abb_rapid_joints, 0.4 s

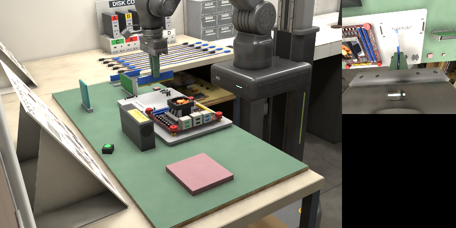R joints -6 33 104 0 43 7, 466 -21 129, 0 0 -100, -1 -100 0, 4. Torso joints 483. Base. Camera 966 997 483, -43 -80 -41, -87 50 -6
MoveAbsJ [-6.4,33.0,104.3,-0.4,42.7,7.0], vmax, fine, tool0;
g_MoveTo 4.2;
Set_torso [482.5];
Set_base [0.0,0.0,0.0];

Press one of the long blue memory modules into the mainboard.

MoveAbsJ [-18.5,36.0,102.6,0.1,41.4,18.7], vmax, fine, tool0;
g_MoveTo 0.0;
Set_base [0.0,0.1,0.0];
